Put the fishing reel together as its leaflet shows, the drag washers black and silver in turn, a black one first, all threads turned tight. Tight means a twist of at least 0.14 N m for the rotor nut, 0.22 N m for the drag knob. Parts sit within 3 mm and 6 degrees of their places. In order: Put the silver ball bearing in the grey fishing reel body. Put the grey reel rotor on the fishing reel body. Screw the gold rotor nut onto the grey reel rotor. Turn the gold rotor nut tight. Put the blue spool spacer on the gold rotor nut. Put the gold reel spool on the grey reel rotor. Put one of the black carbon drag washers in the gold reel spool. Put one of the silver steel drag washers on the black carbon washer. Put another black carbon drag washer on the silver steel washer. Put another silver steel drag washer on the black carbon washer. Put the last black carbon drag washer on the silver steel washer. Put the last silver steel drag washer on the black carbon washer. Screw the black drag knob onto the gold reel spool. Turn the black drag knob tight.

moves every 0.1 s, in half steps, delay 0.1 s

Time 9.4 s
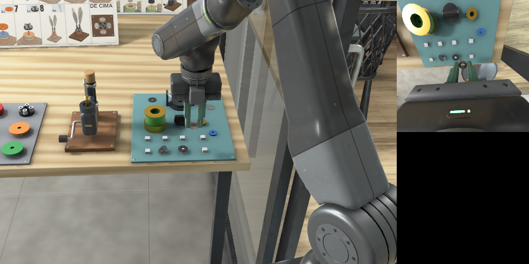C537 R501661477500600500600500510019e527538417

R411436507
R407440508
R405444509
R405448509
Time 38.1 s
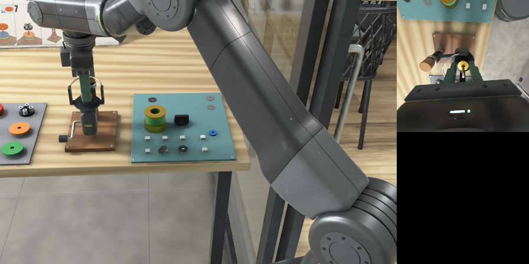C537 R440650485500600500532500405031e497560418

R501498497500388500500
R502498499500388500500
R504498499500388500500
R504498499500388500500
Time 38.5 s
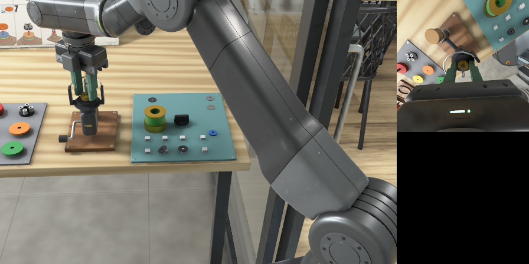C537 R440650485500600500592500460031e497560418

R502496499500390500500
R502498499500390500500
R502498499500388500500
R504498499500388500500
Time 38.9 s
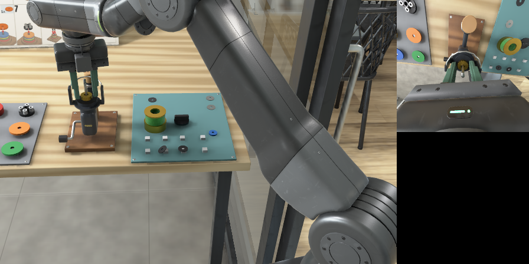C537 R440650485500600500592500540031e497560418

R504498499500388500500
R503498497500388500500
R501498497500388500500
R502498499500390500500
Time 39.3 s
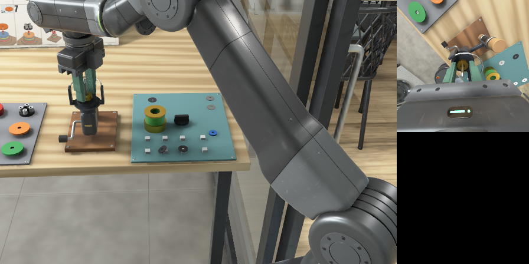C537 R440650485500600500532500595031e497560418

R502498499500390500500
R504498499500388500500
R504498499500388500500
R502498499500388500500
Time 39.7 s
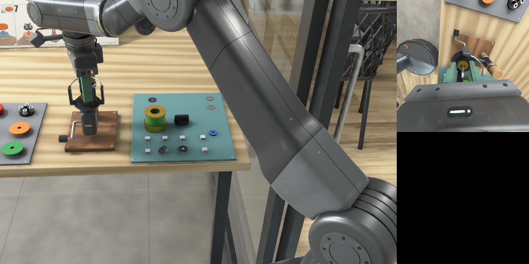C537 R440650485500600500461500592031e497560418

R502498499500388500500
R501498497500388500500
R504496499500392500500
R504496499498406501500
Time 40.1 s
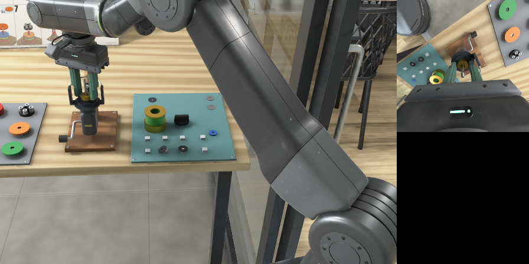C537 R440650485500600500403500523031e497560418

R504498499499426503500
R502498499501458502500
hold
R501498497
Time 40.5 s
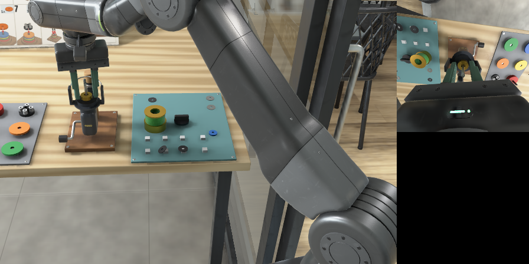C537 R440650485500600500405500470031e497560418

R502500499500500500490
hold
R504498499
hold
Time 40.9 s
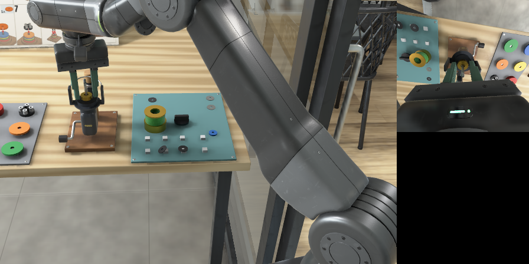C537 R440650485500600500405500469031e497560418

hold
hold
R504496499500506500500
R504496499500530500494
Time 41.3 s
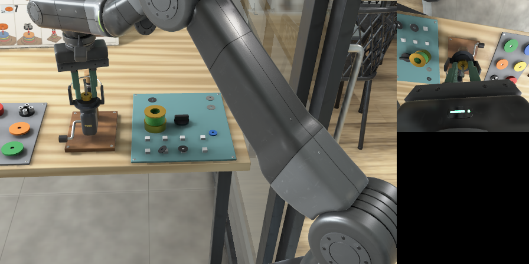C537 R440650485500600500405500469025e497560418

R504496499500558500500
R504496499500584500500
R503496497500602500500
R501496497500610500500
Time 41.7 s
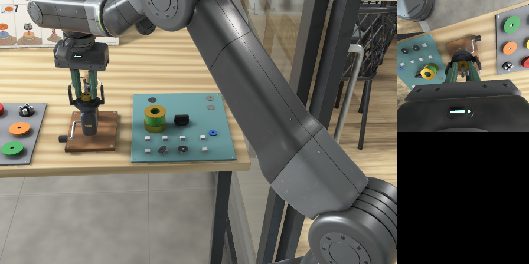C537 R440650485500600500402500517025e497560418

R501496497500610500500
R502496499500610500500
R502496499500612500500
R502496499500612500500
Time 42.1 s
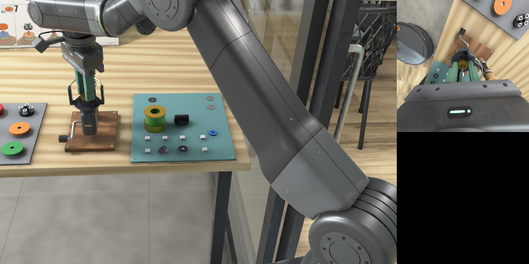C537 R440650485500600500446500584025e497560418

R502496499500612500500
R502496499500612500500
R502496499500612500500
R502496499500612500500
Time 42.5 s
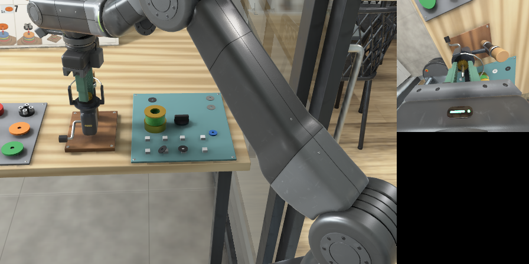C537 R440651485500600500526500597025e497560418

R502496499501612502500
R502496499501612502500
R502498499500612500500
R502498499500612500500
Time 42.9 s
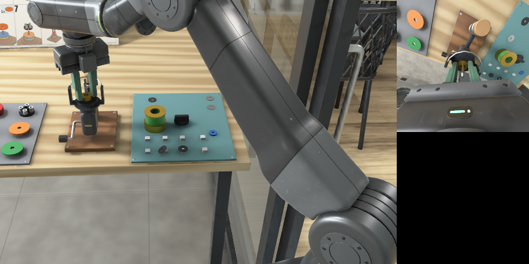C537 R440651484500600500589500546025e497560418

R502498499500610500500
R502496499500610500500
R502496499502612499500
R503498501502612499500
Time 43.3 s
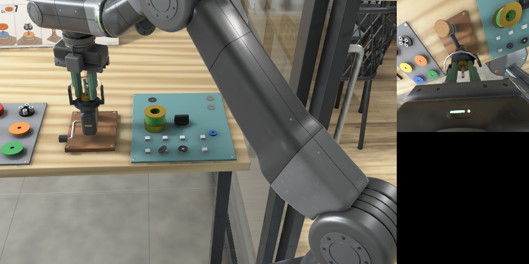C537 R440651484500600499594500466025e497560418

R502496499500612500500
R502496499500612500500
R502498499502612499500
R502498499502612499500
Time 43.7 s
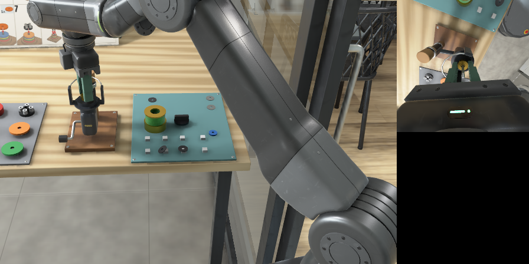C537 R440651485500600499538499408025e497560419

R504498499501608502500
R504498499501594502500
R504496499500574500510
R502496499500542500506
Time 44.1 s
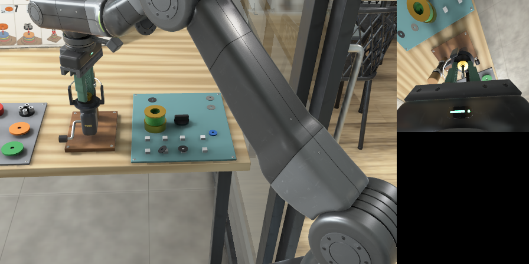C537 R440651485500600500466500406025e497560418

R502496499500516500500
hold
hold
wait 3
R504498499500490500500
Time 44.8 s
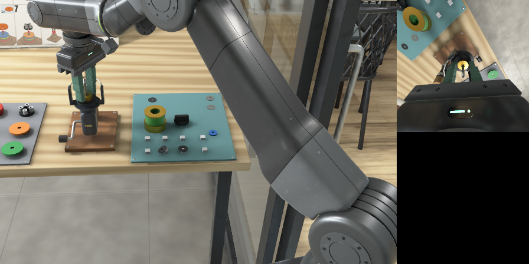C537 R440650485500600500454500411031e497560418

R504498499500476500500
R504498499500442500500
R502498499500408500500
R501498497501392502500
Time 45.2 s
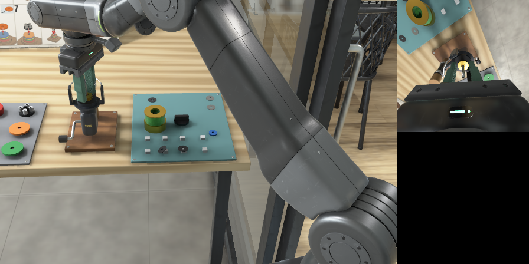C537 R440651485500600500474500403031e497560418

R501498497501390502500
R504496499500390500500
R504498499500388500500
R502498499500388500500
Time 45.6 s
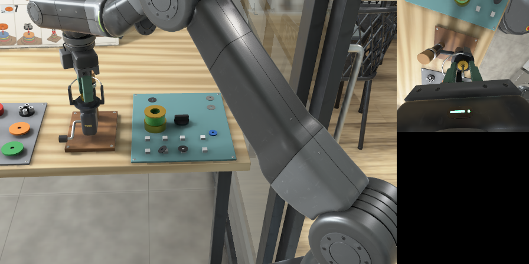C537 R440650485500600500552500415031e497560418

R502498499500388500500
R502498499500388500500
R504498499500388500500
R504498499500390500500
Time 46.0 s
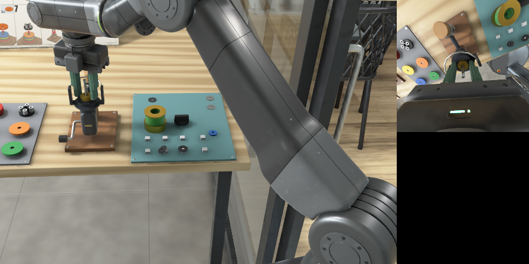C537 R440651485500600500598500482031e497560418

R504498499500390500500
R501498497500388500500
R501496497500388500500
R502496499500388500500
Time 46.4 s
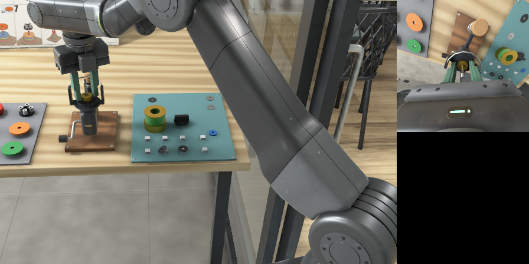C537 R440651485500600500580500560031e497560418

R504498499500388500500
R504500499500388500500
R502498499500390500500
R502498499500390500500
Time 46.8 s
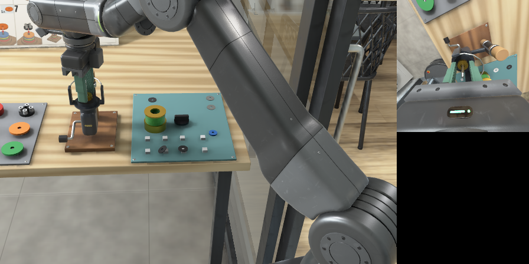C537 R440651485500600500509500600031e497560418

R504498499500388500500
R504498499500388500500
R502496499500394500500
R502498499500426500500
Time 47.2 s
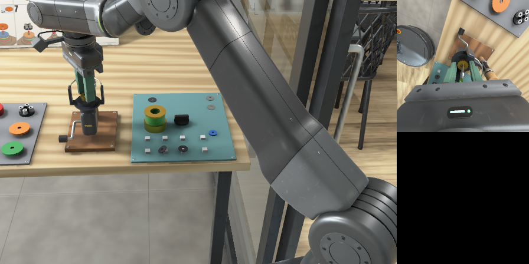C537 R440651485500600500433500574031e497560418

R501498497501462502500
R503498497501486502500
hold
hold
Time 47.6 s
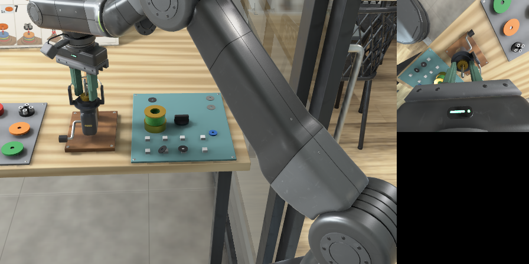C537 R440650485500600500411500545031e497559418

R502498499500500500490
hold
hold
hold
R502498499500502500500
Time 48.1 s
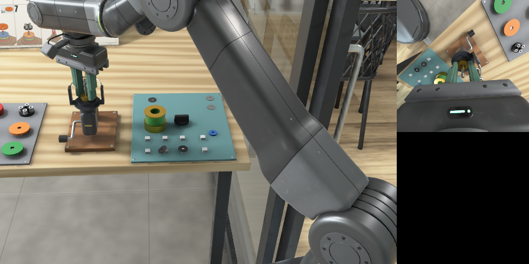C537 R440650485500600500411500545024e497560418

R502498499500508500500
R502498499500522500495
R502498499500558500500
R502498499500592500500
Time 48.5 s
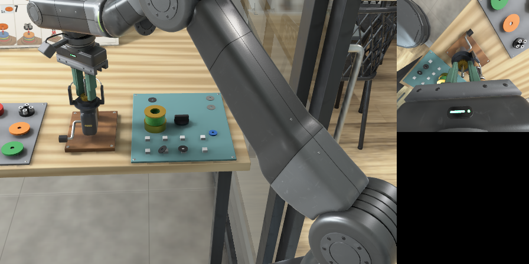C537 R440651485500600500418500557024e497560418

R502498499500608500500
R502498499500610500500
R502498499500612500500
R502498499500612500500
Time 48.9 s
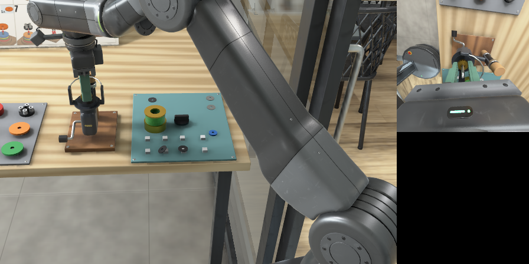C537 R440651485500600500482500598024e497560418

R502498499500612500500
R502498499500612500500
R502498499500612500500
R502498499500610500500
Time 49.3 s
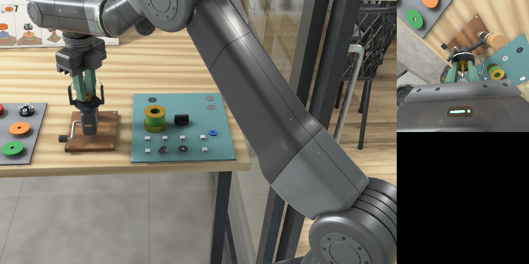C537 R440651485500600499561500579024e497560418

R502498499502610499500
R502498499502612499500
R502498499501612502500
R502498499501612502500
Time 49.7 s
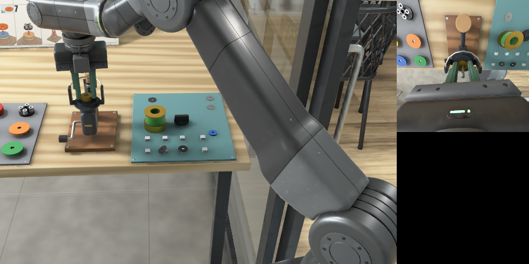C537 R440651484500600500600500509024e497560418

R502498499500612500500
R502498499500612500500
R502498499500612500500
R502498499500612500500
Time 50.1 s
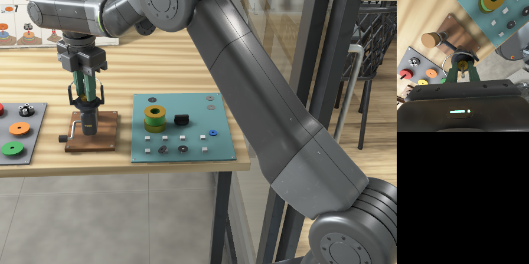C537 R440651485500600500574500432024e497560418

R502498499502612499500
R502498499502612499500
R502498499500610500500
R504498499500604500500
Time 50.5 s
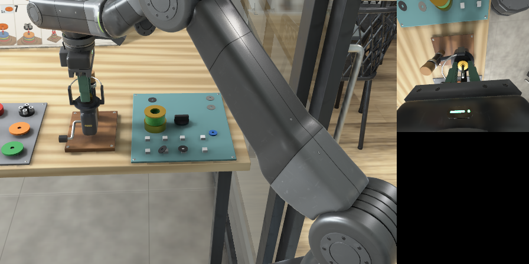C537 R440651485500600500500500400024e497560418

R504498499500574500500
R504498499500540500510
R502496499500516500508
hold
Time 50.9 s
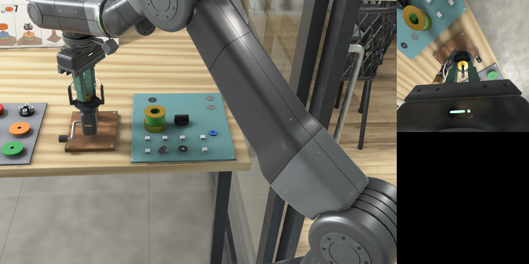C537 R440651485500600500455500411024e497560418

hold
hold
hold
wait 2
R504498499500492500500
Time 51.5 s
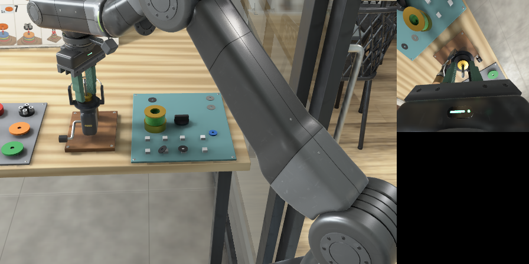C537 R440651485500600500454500411032e497560418

R504498499500476500500
R504498499501442502500
R502498499501408502500
R502498499500392500500
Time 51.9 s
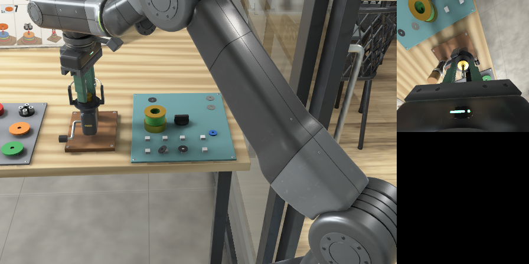C537 R440651485500600500483500401032e497560418

R503498497500390500500
R503498497500388500500
R504496499500388500500
R502498499500388500500
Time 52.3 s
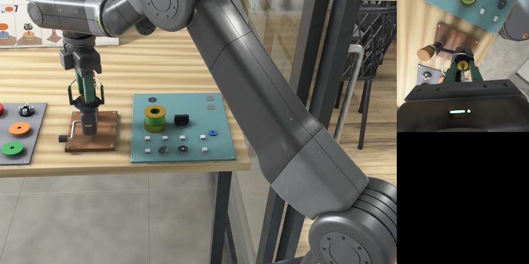C537 R440651485500600500553500415032e497560418

R502498499500388500500
R502498499500388500500
R504498499500390500500
R504498499500390500500
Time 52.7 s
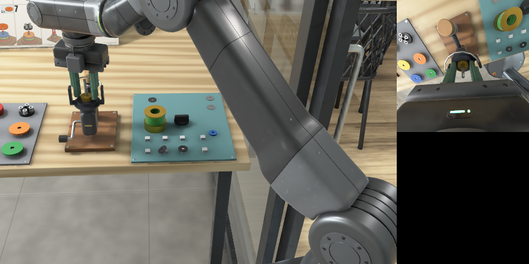C537 R440651485500600500600500492032e497560418

R502498499500388500500
R501498497500388500500
R501498497500388500500
R504498499500388500500
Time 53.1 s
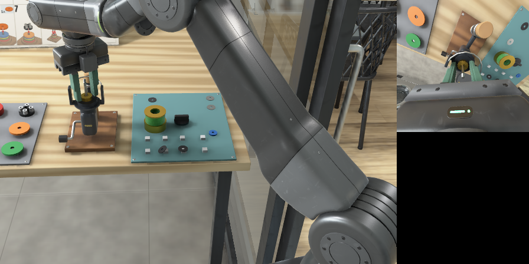C537 R440651485500600500573500568032e497560418

R504498499500388500500
R504498499500390500500
R502498499500390500500
R502498499500388500500
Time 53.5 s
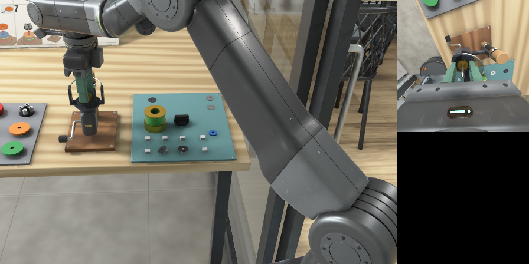C537 R440651485500600500500500600032e497560418

R502498499500388500500
R504496499500388500500
R504498499500394500500
R502498499500426500500
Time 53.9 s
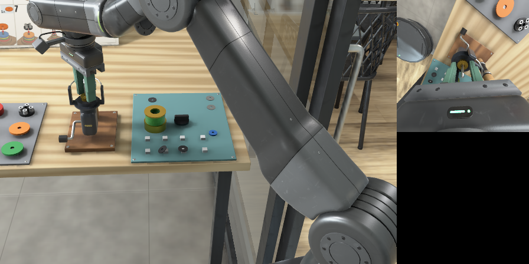C537 R440651485500600500426500567032e497560418

R501498497500462500500
hold
R504498499501496502500
hold
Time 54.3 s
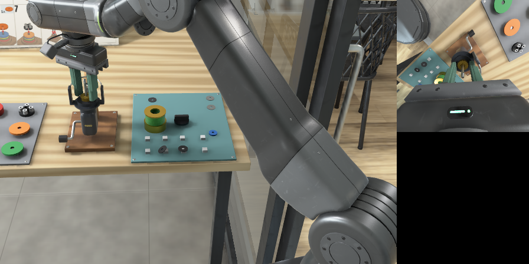C537 R440651485500600500411500545032e497560418

R502498499500500500489
hold
hold
hold
